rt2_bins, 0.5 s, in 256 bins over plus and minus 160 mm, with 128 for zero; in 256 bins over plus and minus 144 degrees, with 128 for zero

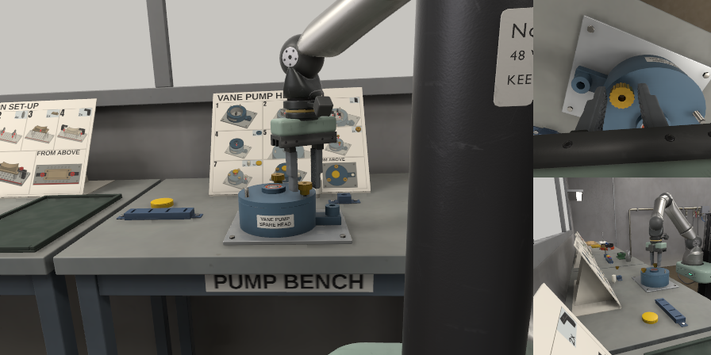R 462 216 98, 0 0 -100, -44 90 0, 35. Camera -237 225 272, 97 9 -22, 8 -100 -4

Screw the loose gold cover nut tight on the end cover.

0 128 128 127 128 128 98 254
